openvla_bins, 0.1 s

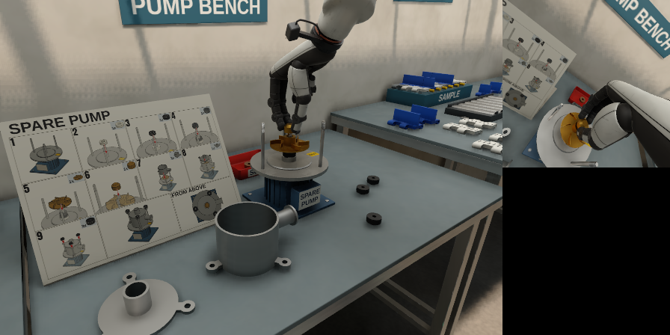R 90 -103 767, 3 91 41, -52 -34 78, 16, tips 21 47 176, 34 84 178, 9 84 178, -15 61 79, -31 59 72. Base. Camera 426, -1 -91 -41

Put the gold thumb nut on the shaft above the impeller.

127 131 130 128 128 128 2 128 128 128 128 128 128 128 128 128 128 128 128 128 128 128 128 128 128
